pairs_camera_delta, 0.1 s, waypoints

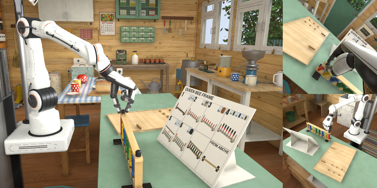R -86 71 1097, -2 97 23, 94 -6 33, 3, tips 22 49 177, 23 84 178, 9 64 89, -14 61 79, -31 59 72. Base. Camera 486, 1 -97 -23

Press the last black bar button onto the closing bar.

position x=+0 y=+6 z=+2 rotation rx=+0.1 ry=+0.2 rz=-0.8 grip=-3 thumb thumb_x=+2 thumb_y=+18 thumb_z=-6 index index_x=+2 index_y=-16 index_z=-5 middle middle_x=+0 middle_y=-1 middle_z=+0 ring ring_x=-1 ring_y=+0 ring_z=+1 little little_x=+1 little_y=+0 little_z=+1 | base forward=+1 left=+1 turn_left=+0.1
